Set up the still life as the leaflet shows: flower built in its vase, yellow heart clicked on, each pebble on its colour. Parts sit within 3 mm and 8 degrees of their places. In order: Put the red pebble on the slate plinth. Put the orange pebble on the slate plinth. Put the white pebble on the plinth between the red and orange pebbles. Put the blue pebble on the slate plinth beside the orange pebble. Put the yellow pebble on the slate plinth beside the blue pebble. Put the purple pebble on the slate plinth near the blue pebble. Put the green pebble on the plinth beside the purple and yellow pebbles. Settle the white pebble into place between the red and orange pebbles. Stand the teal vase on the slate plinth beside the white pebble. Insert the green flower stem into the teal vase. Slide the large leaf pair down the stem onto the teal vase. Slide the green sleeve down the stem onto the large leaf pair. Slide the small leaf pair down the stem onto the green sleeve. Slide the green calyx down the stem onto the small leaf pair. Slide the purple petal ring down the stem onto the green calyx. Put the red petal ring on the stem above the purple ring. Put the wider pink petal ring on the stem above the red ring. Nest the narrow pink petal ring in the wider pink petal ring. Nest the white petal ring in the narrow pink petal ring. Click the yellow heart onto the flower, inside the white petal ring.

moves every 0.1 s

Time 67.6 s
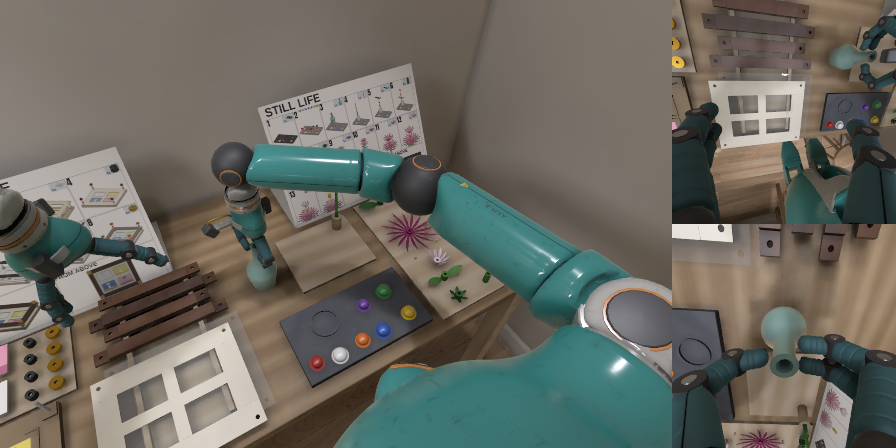C548 R458660372500600500442500581026t500477629i512520631m488520631e532607364 L417620327520597514585475546126t500575645i512426647m488426647e397583247

Rt500503500i500495500m500495500
R500500500t500504500i500495500m500495500
Rt500504500i500495500m500495500
Rt500504500i500495500m500495500
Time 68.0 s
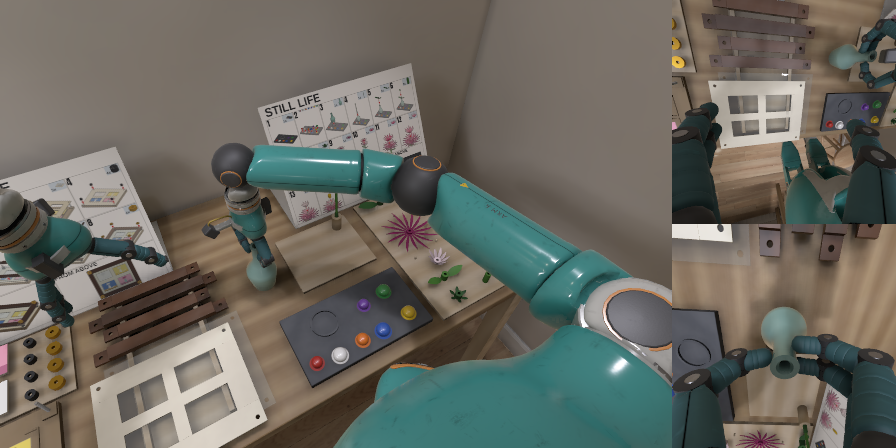C548 R458661372500600500442500581017t500481630i512515631m488515631e532607364 L417620327520597514585475546126t500575645i512426647m488426647e397583247

Rt500501499i500498499m500499499
Rt500504497i500496497m500496497
Rt500508495i500493496m500493496
Rt500509495i500493496m500493496
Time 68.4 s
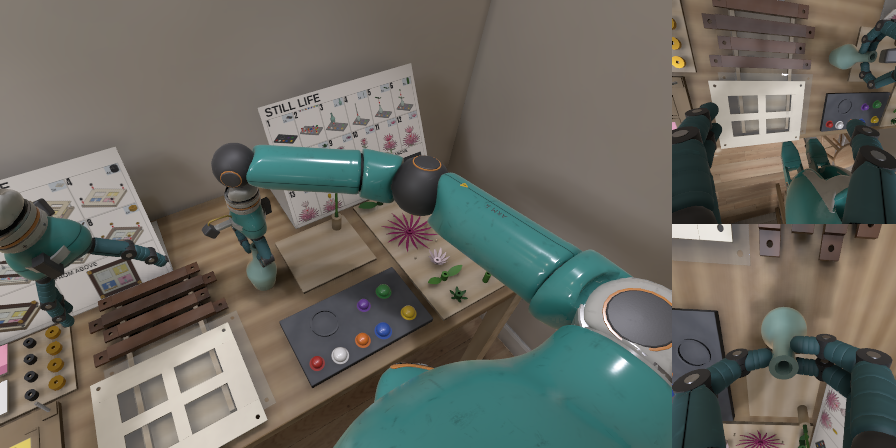C548 R458661372500600500442500581016t500481629i512514631m488514630e532607364 L417620327520597514585475546126t500575645i512426647m488426647e397583247

Rt500510495i500491496m500491496
hold
R500498500
R500492500
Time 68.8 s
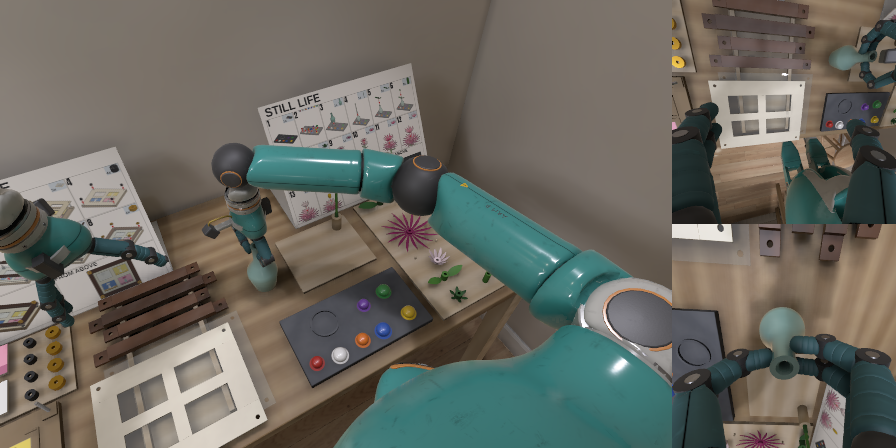C548 R458660372500600500442500581015t500482629i512513631m488514631e532607364 L417620327520597514585475546126t500575645i512426647m488426647e397583247

R501484499
R507476495
R515473489e514486510
R524478481e522490514
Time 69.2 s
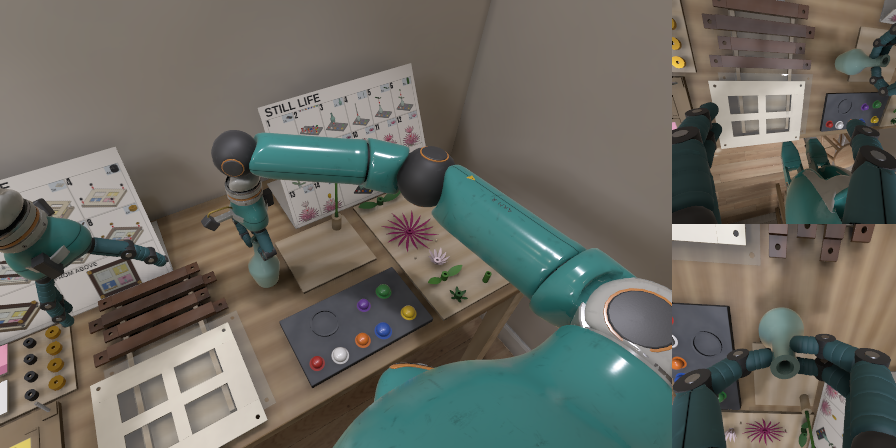C548 R461652370500600501442499581015t500482629i512513631m488514631e536603367 L417620327520597514585475546126t500575645i512426647m488426647e397583247

R532487475e528498516
R536495473499500500500e530503516
R536498473
R536501472
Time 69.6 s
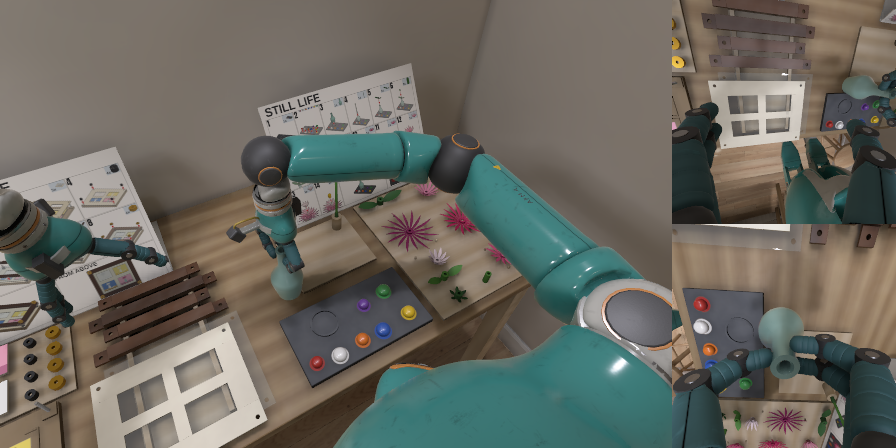C548 R476649359499600501441499581015t500482629i512513631m488514631e548603373 L417620327520597514585475546126t500575645i512426647m488426647e397583247

R536503473
R533506475
R529508478
R520510485
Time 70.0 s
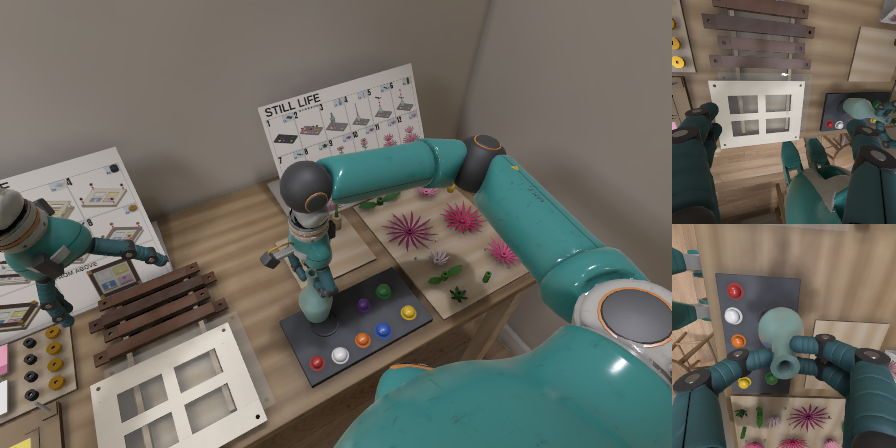C548 R490651348499600501442499581015t500482629i512513631m488514631e558606376 L417620327520597515585475546126t500575645i512426647m488426647e397583247

R511510491
R504506496
R501502499
hold
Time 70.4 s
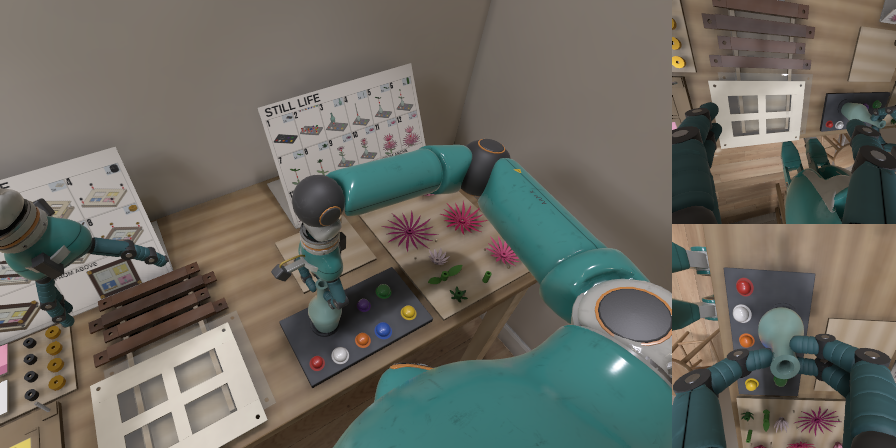C548 R493654345500600501442499581015t500482629i512513631m488514631e560608377 L417620327520597514585475546126t500575645i512426647m488426647e397583247

hold
R499500501499500499500
R498502502
R498503502499500499500
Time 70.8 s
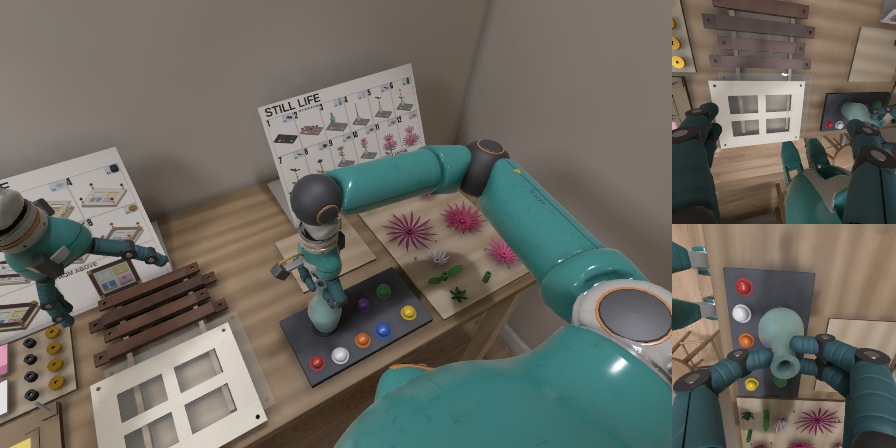C548 R492655346501600500442501581015t500482629i512513631m488514631e559608376 L417620327520597514585476546126t500575645i512426647m488426647e397583247

R499503501499500499500
R499503501
R498502502
R497501502t500509496i500491494m500491495
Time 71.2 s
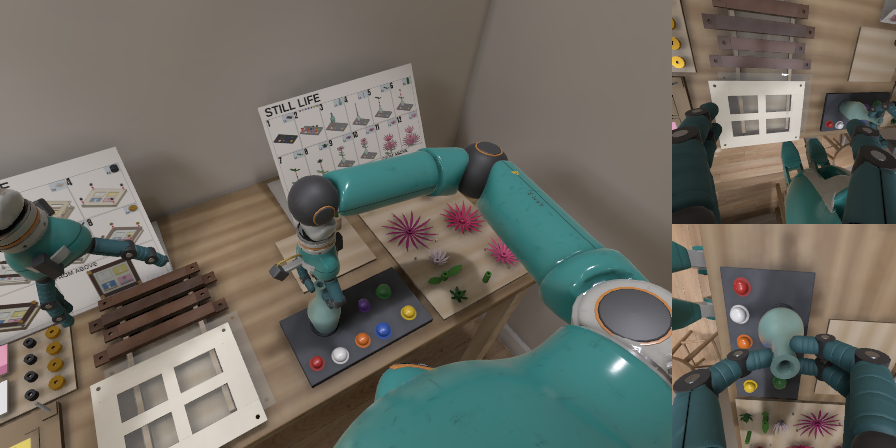C548 R492656347502600499442502581015t500482629i512513631m488514631e559609376 L417620327520597514585476546126t500575645i512426647m488426647e397583247

R500501500502500502500
R503501497503500504500
R504501497503500504500
R504501497502500503500
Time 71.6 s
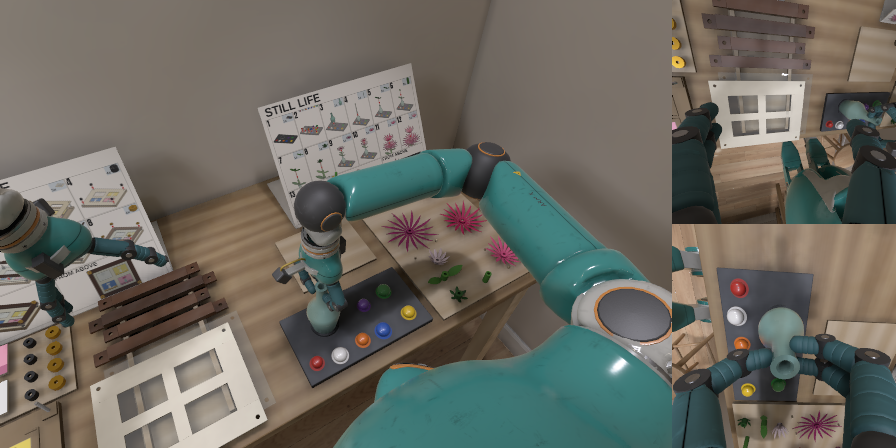C548 R492657346497600502442497581015t500482629i512513631m488514631e560610377 L417620327520597514585475546126t500575645i512426647m488426647e397583247

R503501498502500502500
hold
hold
hold
Rt500504498i500495497m500495497
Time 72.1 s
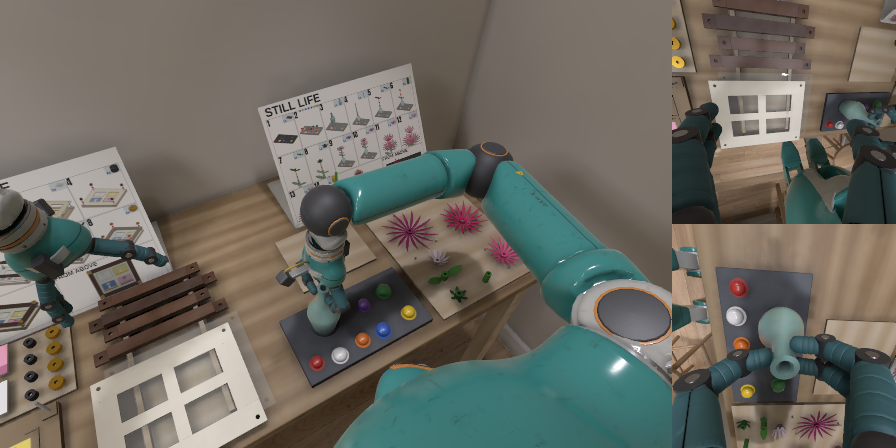C548 R493657346496600504442494581015t500482629i512513631m488514631e561610377 L417620327520597514585475546126t500575645i512426647m488426647e397583247

Rt500500501i500499500m500499500
Rt500498500i500502500m500502500
Rt500497500i500503500m500503500
Rt500496500i500504500m500504500
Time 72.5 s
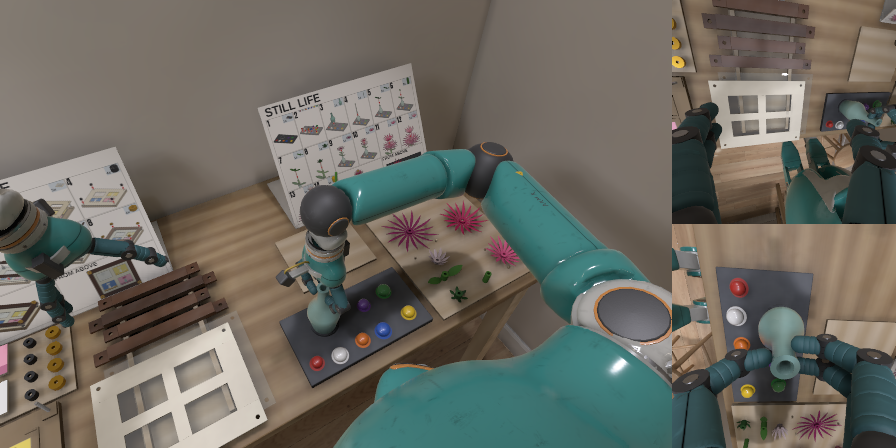C548 R493657346496600504442494581019t500480629i512515631m488516631e561610377 L417620327520597514585475546126t500575645i512426647m488426647e397583247

Rt500492501i500510500m500509500
Rt500495500i500510500
Rt500498500i500506500
Ri500502499
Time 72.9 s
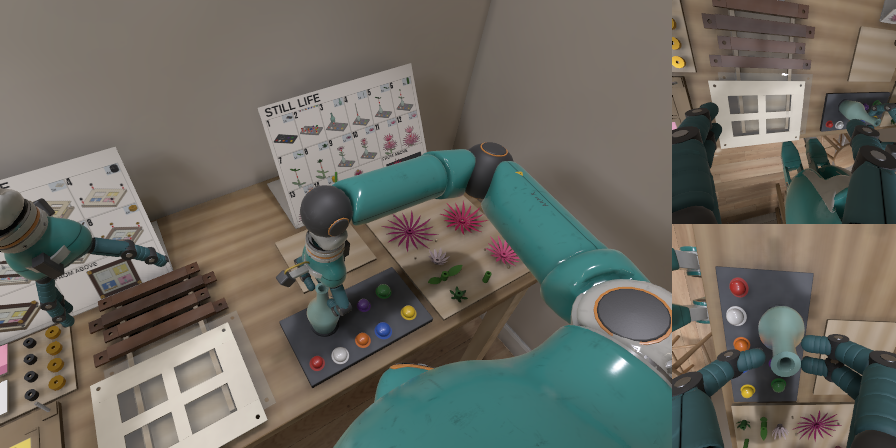C548 R493657346496600504442494581033t500474630i512524631m488524631e561610377 L417620327520597514585475546126t500575645i512426647m488426647e397583247

hold
R500498500
R500490500m500500499
R500479500
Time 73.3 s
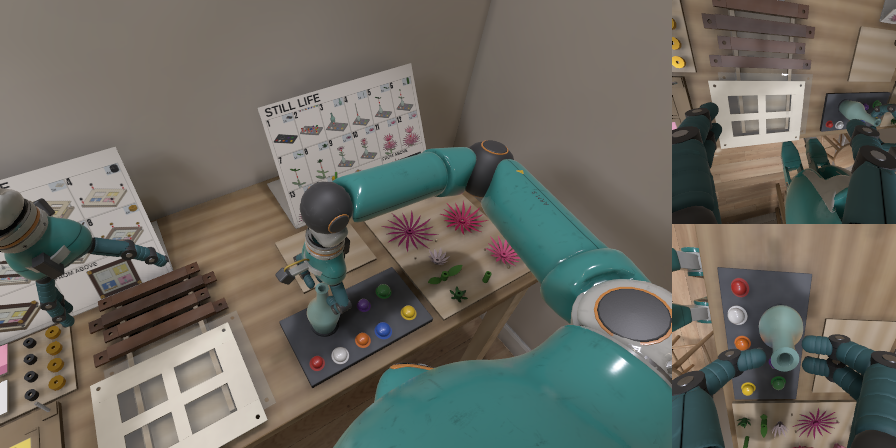C548 R493654346495600504442494581033t500475630i512524630m488524631e561609377 L417620327520597514585475546126t500575645i512426647m488426647e397583247

R500467500e498475501
R500459501e499461500
R500464500e500465499
R500475500e498479498
